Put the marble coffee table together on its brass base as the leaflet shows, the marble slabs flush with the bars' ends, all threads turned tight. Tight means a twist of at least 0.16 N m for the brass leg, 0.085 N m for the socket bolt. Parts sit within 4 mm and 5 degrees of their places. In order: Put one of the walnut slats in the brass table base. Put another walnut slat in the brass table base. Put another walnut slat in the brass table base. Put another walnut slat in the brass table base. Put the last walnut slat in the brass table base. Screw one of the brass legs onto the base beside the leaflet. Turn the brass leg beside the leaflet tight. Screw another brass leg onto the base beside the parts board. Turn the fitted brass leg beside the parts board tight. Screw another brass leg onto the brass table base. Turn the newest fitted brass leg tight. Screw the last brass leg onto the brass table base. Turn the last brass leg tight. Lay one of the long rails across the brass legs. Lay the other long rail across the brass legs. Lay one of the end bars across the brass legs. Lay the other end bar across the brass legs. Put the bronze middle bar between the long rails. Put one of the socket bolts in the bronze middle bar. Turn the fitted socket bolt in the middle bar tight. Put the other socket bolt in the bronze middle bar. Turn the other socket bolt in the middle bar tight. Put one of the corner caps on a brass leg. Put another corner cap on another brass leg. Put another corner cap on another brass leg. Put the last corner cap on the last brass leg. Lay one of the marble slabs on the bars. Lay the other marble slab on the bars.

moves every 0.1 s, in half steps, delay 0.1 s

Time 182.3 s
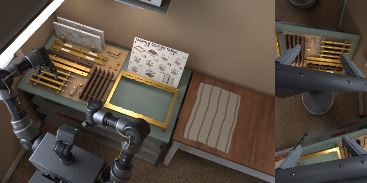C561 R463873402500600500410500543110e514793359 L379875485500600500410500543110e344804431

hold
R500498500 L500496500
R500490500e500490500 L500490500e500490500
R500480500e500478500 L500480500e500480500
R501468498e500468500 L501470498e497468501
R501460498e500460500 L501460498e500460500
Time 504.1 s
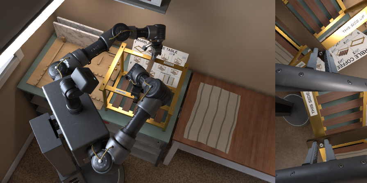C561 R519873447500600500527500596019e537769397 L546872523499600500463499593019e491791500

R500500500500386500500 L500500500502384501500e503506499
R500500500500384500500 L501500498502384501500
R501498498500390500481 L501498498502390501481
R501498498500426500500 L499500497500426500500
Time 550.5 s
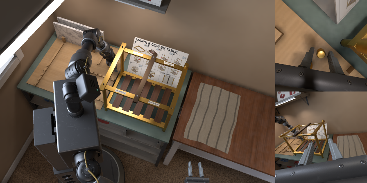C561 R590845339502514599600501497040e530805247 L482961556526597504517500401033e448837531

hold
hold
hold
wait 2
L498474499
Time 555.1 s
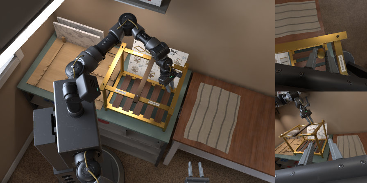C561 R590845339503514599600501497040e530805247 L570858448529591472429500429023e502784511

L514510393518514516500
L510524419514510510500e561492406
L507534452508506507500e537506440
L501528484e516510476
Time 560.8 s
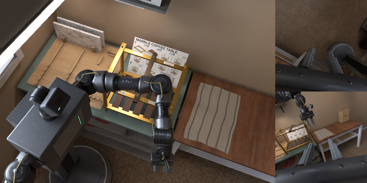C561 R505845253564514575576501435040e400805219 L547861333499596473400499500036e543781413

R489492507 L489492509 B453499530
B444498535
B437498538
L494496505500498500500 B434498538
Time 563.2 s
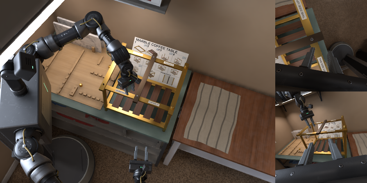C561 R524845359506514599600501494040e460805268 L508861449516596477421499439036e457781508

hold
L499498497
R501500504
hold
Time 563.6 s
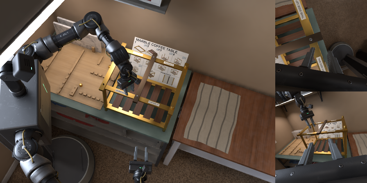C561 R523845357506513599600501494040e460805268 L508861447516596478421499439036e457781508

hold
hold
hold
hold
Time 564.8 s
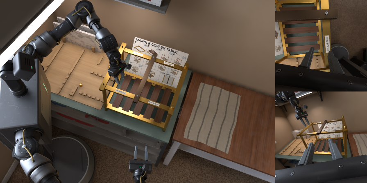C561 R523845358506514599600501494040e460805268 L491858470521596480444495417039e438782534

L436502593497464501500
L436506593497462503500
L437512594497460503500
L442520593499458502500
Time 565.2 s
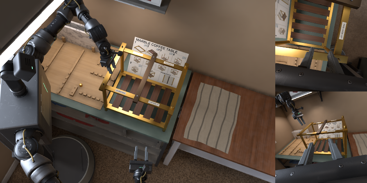C561 R523845358506514599600501494040e460805268 L478859489525596485468493405039e420784547

L451534592499458502500
L457548591499456504500
L468560589499454504500e439534529
L476570585501454503500
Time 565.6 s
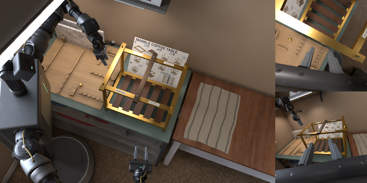C561 R523845358506514599600501494040e460805268 L468866508527596491498492400039e405791556

L486576579501454503500
L490584574501454503500
L497586570501456503500
L500588567503458503500
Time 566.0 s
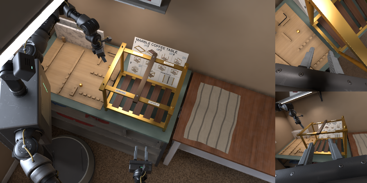C561 R523845358506514599600501494040e460805268 L465880522526596499527492404039e401797558

L503590564503458503500
L506594563504458501500e521532494
L509594559502458501500
L509594559502458501500
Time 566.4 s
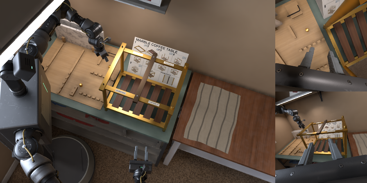C561 R523845358506514599600501494040e460805268 L466899535523597508554495416039e402805557

L509594557502460501500
L509596557504460501500
L511594554504460501500
L511596552504460501500
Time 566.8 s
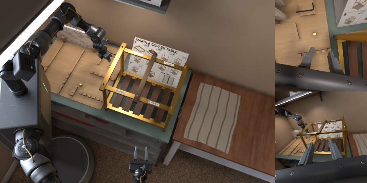C561 R523845358506514599600501494040e460805268 L467921549517597517578497438039e411816553

L511596552502460501500
L510592547502464501500e545562462
L506582533503474499500e538556464
L505566516503484499500
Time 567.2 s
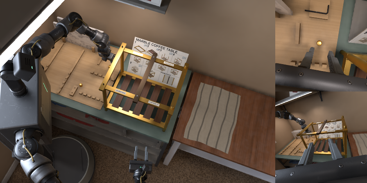C561 R523845358506514599600501494040e460805268 L469940560511597522592499461039e420828546

L503538505
hold
hold
hold
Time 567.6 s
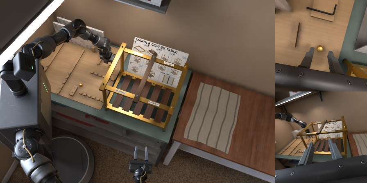C561 R523845358506514599600501494040e460805268 L469947561510597523594499465039e421832544

hold
L502518501
L502538501
L500556500501500503500
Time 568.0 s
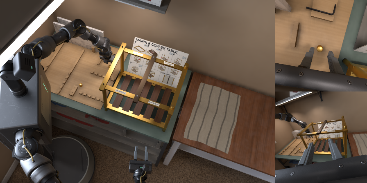C561 R523845358506514599600501494040e460805268 L469947561510597523594499465039e422833543

L500560500
L500552500
L499538502
L500520500
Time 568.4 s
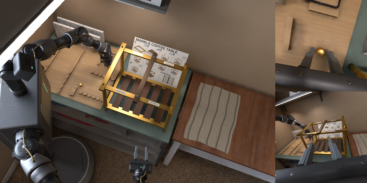C561 R523845358506514599600501494040e460805268 L469959561509597524594500465039e425843536

hold
L500500500
L499500502500500500462
hold
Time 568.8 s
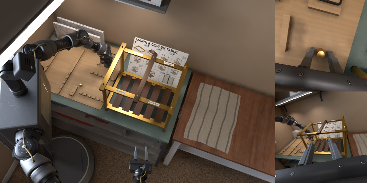C561 R523845358506514599600501494040e460805268 L469961561509597524594500465039e426845534

L500500500
hold
hold
hold
L500474500
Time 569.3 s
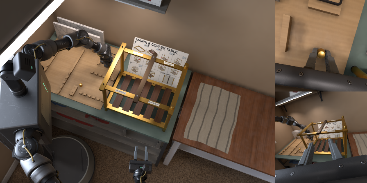C561 R523845358506514599600501494040e460805268 L469961561509597524594500465023e426845534

L500446500
L502416501
L501400498498502499500
L503388497498508499500e474414549
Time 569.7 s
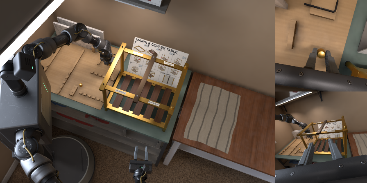C561 R523845358506514599600501494040e460805268 L470947561510597524593499464023e422833543

L505386497497514501500e477414541
L508386494499518502500
L506388494499518502500
L509388492499518502500
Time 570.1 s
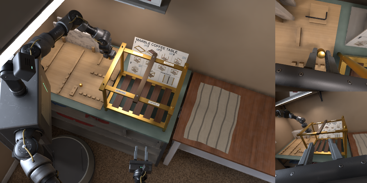C561 R523845358506514599600501494040e460805268 L471927560512597522590499456023e417820549

L509388492497518501500
L512388489497518501500
L512388487499518502500
L515390484500518500500
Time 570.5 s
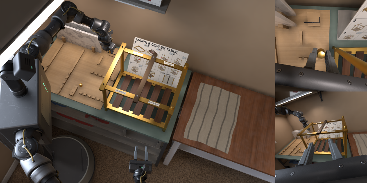C561 R523845358506514599600501494040e460805268 L473904558514597520583499445023e411808554

L518392483500518500500e493446502
L524390478500518500500
L531392474499518502500
L541400469499518502500
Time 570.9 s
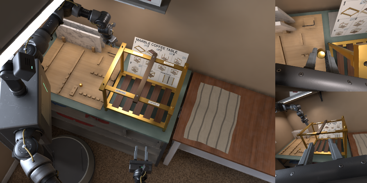C561 R523845358506514599600501494040e460805268 L477880554517597518575499433023e409796554

L553406464500518500500e539436474
L564422457502516501500e555438465
L571436455502514501500e564438455
L557474463502512501500e556466463
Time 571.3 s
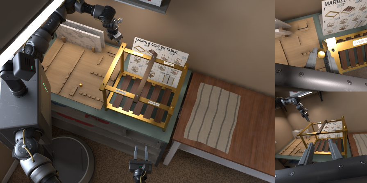C561 R523844358506514599600501494040e460805268 L488865547519597516567499426023e416786550

L541506477e537490476
L518518491500504500500
hold
hold
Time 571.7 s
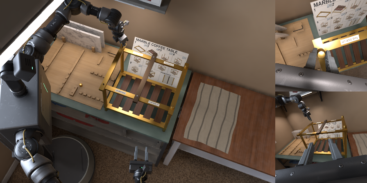C561 R523845358506514599600501494040e460805268 L495864542519597516564500423023e425783545

hold
hold
hold
L501508498501500498500
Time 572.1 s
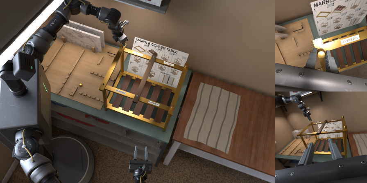C561 R523845358506514599600501494040e460805268 L495864542519597516564500423023e424783545

L500516500503500497500
L498520499
L498516499
L498516499
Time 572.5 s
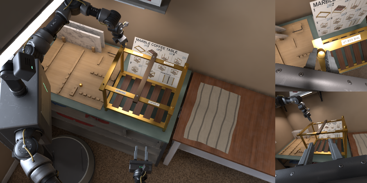C561 R523845358506514599600501494040e460805268 L495868542521596517564500423023e424784545

L500518500
L500518500
L501516498
L501510498
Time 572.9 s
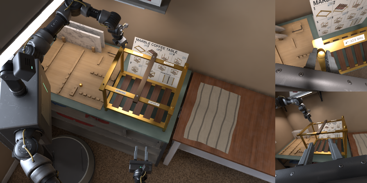C561 R523845358506514599600501494040e460805268 L495871542520596517564500423023e425786545

hold
hold
L501502498500500500512
hold
hold
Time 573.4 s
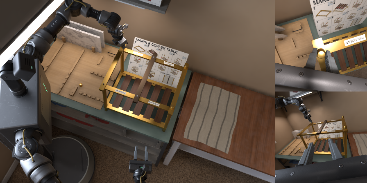C561 R523845358506514599600501494040e460805268 L495871542521596517564500423023e425787545

L500502500
L500496500
L496474499
L489450496498498499503
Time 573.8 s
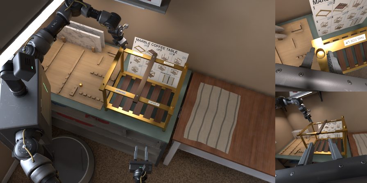C561 R523845358506514599600501494040e460805268 L495870542521596517564500423035e425786545

L460452500496496499500
L429472505493496496500
L405508508489494495500
L397536508487490496500e402532547
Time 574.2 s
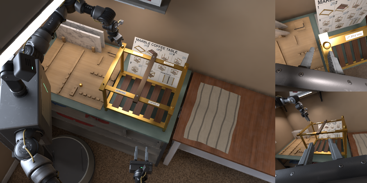C561 R523845358506513599600501494040e460805268 L486864542522596515565496424038e417784549

L399560500487488500500e413538538
L407570490489488501500e427540528
L417578478491488503500
L422582474492486506500
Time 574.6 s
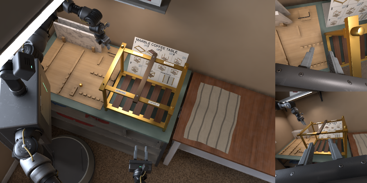C561 R523844359506514599600501494040e460805268 L466876542522597509571490430038e399791558

L425588471494484506500
L429590472494484506500
L428592469493484508500
L433590467493486508500
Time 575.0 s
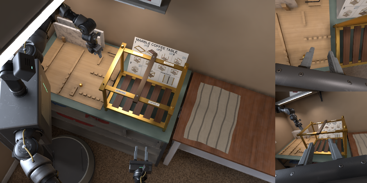C561 R523845358506514599600501494040e460805268 L449896535516599506580491440038e392801560

L436590463493486508500
L437592462493484508500
L435590461496484507500e503550497
L434590463496484507500e504556493
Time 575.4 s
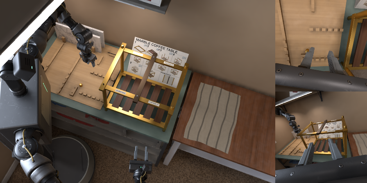C561 R523845358506514599600501494040e460805268 L436915528510599504586494450038e393809559

L434590463496484507500e511552491
L434592463495484509500
L435590461495484509500
L438588462496484507500e507564485
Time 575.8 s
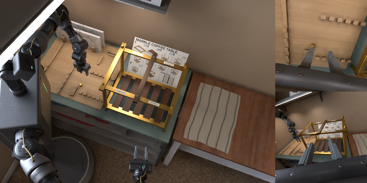C561 R523844358506514599600501494040e460805268 L424931521504600502591497459038e395817558

L454576471496488505500e502558486
L474562483
L490538493
L496514499500500500500
